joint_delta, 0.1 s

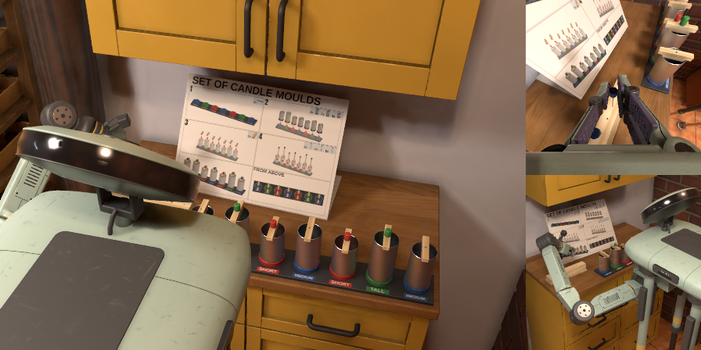R joints -88 82 54 102 49 92 43, 625 152 143, 28 -74 -61, -94 -34 -2, 13. Torso joints 617. Camera -478 -339 1017, 78 16 -60, 22 -97 3

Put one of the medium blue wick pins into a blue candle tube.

R503508494494494503496494
